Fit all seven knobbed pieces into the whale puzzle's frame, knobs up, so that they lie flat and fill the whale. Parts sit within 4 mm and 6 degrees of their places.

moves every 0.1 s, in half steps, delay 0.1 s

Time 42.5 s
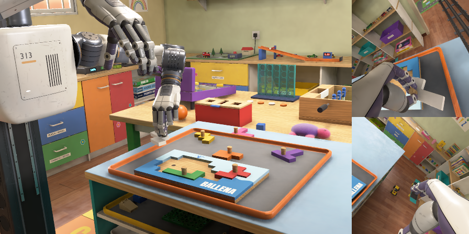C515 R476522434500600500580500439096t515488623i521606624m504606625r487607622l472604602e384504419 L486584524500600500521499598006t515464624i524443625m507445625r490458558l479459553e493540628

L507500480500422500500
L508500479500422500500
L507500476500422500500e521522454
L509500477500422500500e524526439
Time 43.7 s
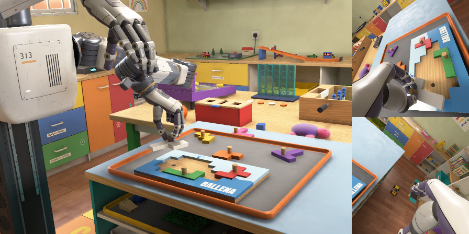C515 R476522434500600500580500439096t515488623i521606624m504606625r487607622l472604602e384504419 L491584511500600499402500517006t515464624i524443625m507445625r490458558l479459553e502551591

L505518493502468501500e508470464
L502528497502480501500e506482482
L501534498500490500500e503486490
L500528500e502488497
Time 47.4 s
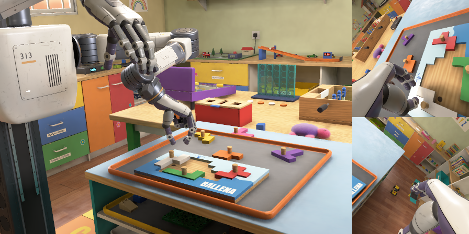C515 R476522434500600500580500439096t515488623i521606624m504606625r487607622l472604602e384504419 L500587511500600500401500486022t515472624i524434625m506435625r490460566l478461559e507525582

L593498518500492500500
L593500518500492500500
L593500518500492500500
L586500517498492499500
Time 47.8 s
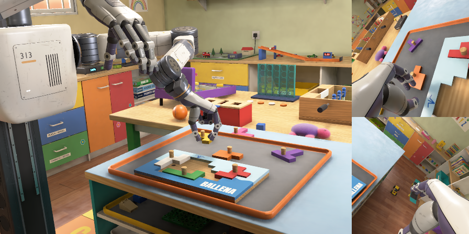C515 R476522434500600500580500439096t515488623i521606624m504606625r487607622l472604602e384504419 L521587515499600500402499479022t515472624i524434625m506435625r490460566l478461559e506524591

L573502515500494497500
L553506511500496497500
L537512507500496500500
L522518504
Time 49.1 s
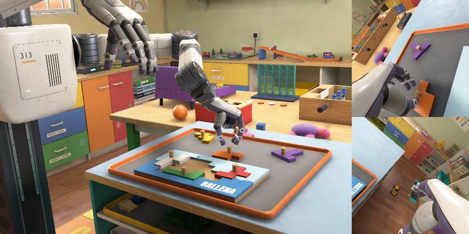C515 R476522434500600500580500439096t515488623i521606624m504606625r487607622l472604602e384504419 L534593518500600500403500475021t515471624i524435625m506435625r490460566l478461559e506527593

L500528500t500496500i500504500m500503500r499500500
L500522500t500496500i500504500m501504500
L500514500i500504500
Lt500496500i500505500m500504500
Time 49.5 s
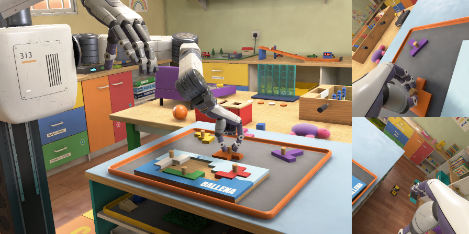C515 R476522434500600500580500439096t515488623i521606624m504606625r487607622l472604602e384504419 L534598518500600500403500475012t515467624i524440625m507439625r490460566l478461559e506530593

Li500505500m500504500
Lt500496500i500505500m500504500
Lt500501500i499500500m500504500
Lt500499500i499502500m499500500
Lt501494498i499504499m500501499r501500499l501500499
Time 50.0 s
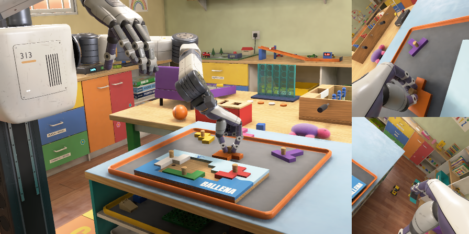C515 R476522434500600500580500439096t515488623i521606624m504606625r487607622l472604602e384504419 L534598518500600500403500475008t515466625i523443626m506444625r490460566l478461559e506530593

Li500504499r501500497l501500497
L500494500m500502499
L500482500r500500497l500500497
L498464499500502500500
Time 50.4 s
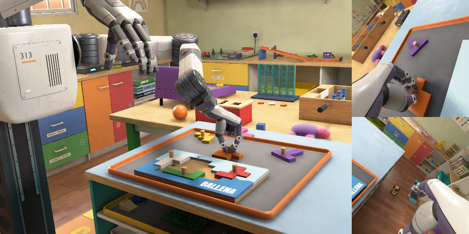C515 R476522434500600500580500439096t515488623i521606624m504606625r487607622l472604602e384504419 L534597518500600500403500475006t515464624i524443626m506444625r491460563l479461556e506529593

L497446498500506500500i499504499r499499498l500499498
L491442489500516500500
L482450480500530500500r500499498
L473468469500548500500i499504498e498480513
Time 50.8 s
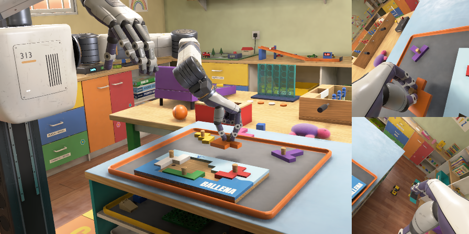C515 R476522434500600500580500439096t515488623i521606624m504606625r487607622l472604602e384504419 L532586516500600500401500486005t515464624i524443626m506444625r490459560l479460555e506525595

L461484458500568500500r500499499e497486518
L456494451500578500500e497490518
L453498449500582500500t501494499i499504499l500500499e497496515
L454498447499584502500r500500499e497498518
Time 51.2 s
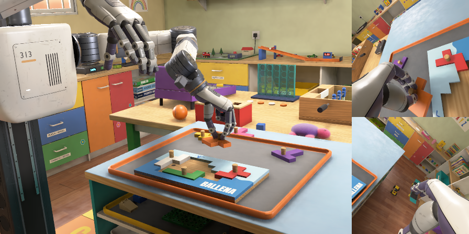C515 R476522434500600500580500439096t515488623i521606624m504606625r487607622l472604602e384504419 L525584508500600501404500529005t515464624i524443626m506444625r490458560l479460554e506523598

L453500449499584502500m500502499e498500513
L453498449497584500500t501494498i499505498e499500504
Re498494499 L451500448497582500500e500498493
Re498498499 L456502451499576502500e502498484
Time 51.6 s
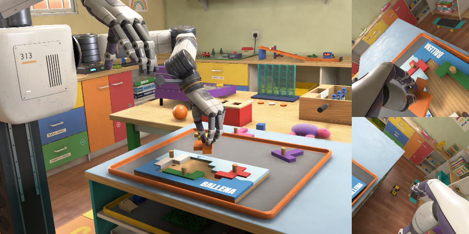C515 R476522434500600500580500439096t515488623i521606624m504606625r487607622l472604602e384504419 L515584498500600501436500577005t515464624i524444626m506444625r490459559l478460553e505523599

L464504457499566502500e503500482
L474508467497550500500e502504480
L481518479497534500500
L488528489500520500500
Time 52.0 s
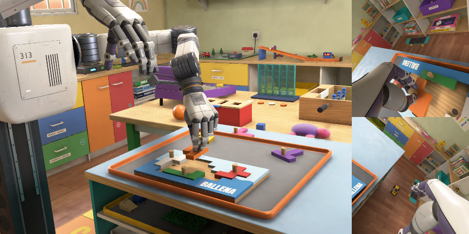C515 R476522434500600500580500439096t515488623i521606624m504606625r487607622l472604602e384504419 L508586490500600500475500597005t515464624i524444626m506444625r490459559l478460553e506523595

L496534495
L500530497
L500516500499500502500
hold
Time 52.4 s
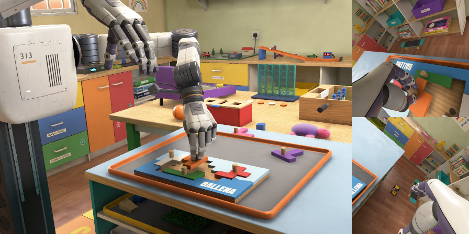C515 R476522434500600500580500439096t515488623i521606624m504606625r487607622l472604602e384504419 L508591489500600500479500598005t515464624i524444626m506444625r490459559l478460553e506526594

hold
hold
L497502500500494500500
L497504500500490500500
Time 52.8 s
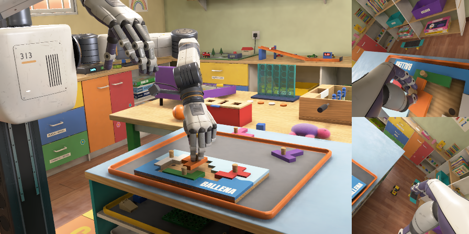C515 R476522434500600500580500439096t515488623i521606624m504606625r487607622l472604602e384504419 L507591489500600500478500598005t515464624i524444626m506444625r490459559l478460553e506526594

L499508502501492498500
L500510500
L500516500
L500516500
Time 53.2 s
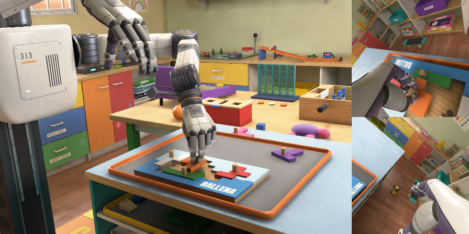C515 R476522434500600500580500439096t515488623i521606624m504606625r487607622l472604602e384504419 L507593489500600500475500597005t515464624i524444626m506444625r490459559l478460553e506526593

L500512500
L500504500
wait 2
L501502498
L501504498500498500500t501495499i499503499m500501500
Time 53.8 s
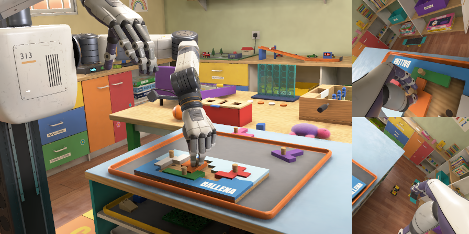C515 R476522434500600500580500439096t515488623i521606624m504606625r487607622l472604602e384504419 L507595489500600500475500597005t515464624i524444626m506444625r490459559l478460553e506528593

L501506498t500498500i500501500
Lt500501500i500499500m500499500
Lt500503500i500497500m500497500
Lt500505500i500495500m500494500
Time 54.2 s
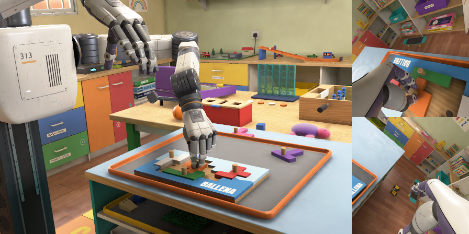C515 R476522434500600500580500439096t515488623i521606624m504606625r487607622l472604602e384504419 L507595489500600500474500596007t515465625i524442626m506443625r490459559l478460553e506528593

Lt500507500i500492500m500492500r500500502l500501502
Lt500505500i500494500l500501504
Lt500502500
Lr500500502l501500504
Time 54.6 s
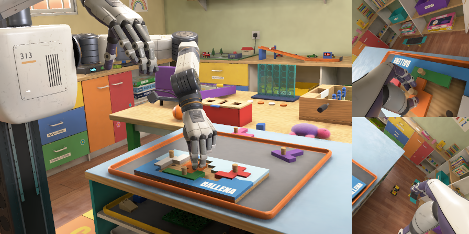C515 R476522434500600500580500439096t515488623i521606624m504606625r487607622l472604602e384504419 L508596489500600500474500596022t515472625i524435626m506435625r490459561l478461556e506528593

L500494500l501500502
L500482500r500500502
L500470503r500500502l500500501
L503468507e500480510
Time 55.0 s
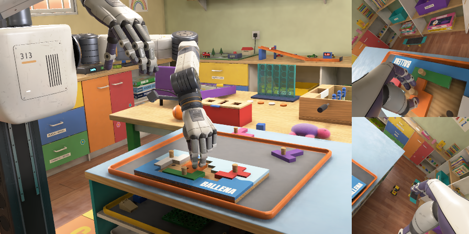C515 R476522434500600500580500439096t515488623i521606624m504606625r487607622l472604602e384504419 L508593489500600500474500596022t515472625i524434626m506435625r490459563l479461559e506527593

L509470521500498500500i499501500r500500502e497482525
L521474540500496500500e494484540
L531480564499494502500r500501501e488490561
L541488586500492500500r500501501e481494588
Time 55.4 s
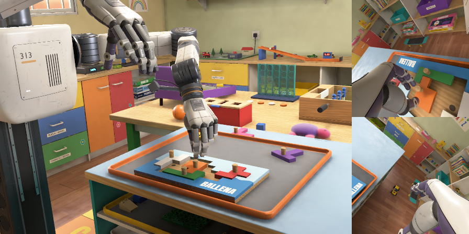C515 R476522434500600500580500439096t515488623i521606624m504606625r487607622l472604602e384504419 L510587494500600500472500596022t515472625i523435626m506435625r490459565l479461560e505523601

L549496604500488500500e473498596
L551500608500488500500
L551500608502490501500
L550500605502490501500
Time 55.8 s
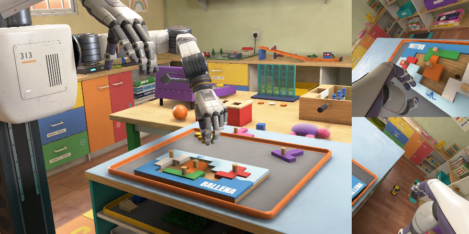C515 R476522434500600500580500439096t515488623i521606624m504606625r487607622l472604602e384504419 L520587515500600500465501594022t515472625i523435626m506435625r490460566l479461560e499524621

L550500605500488500500
L552500606500488500500
L552500606500490500500
L550500605502490501500
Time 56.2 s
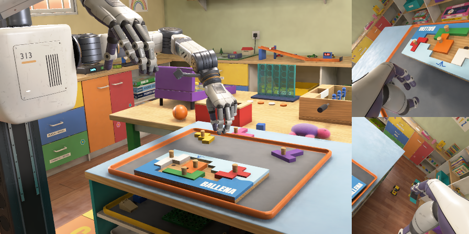C515 R476522434500600500580500439096t515488623i521606624m504606625r487607622l472604602e384504419 L529586534500600500458500591022t515472625i523435626m506435625r490460566l479461560e492525633

L550502605502490501500
L551500608500488500500
L546500597500490500500
L539502582500490500500
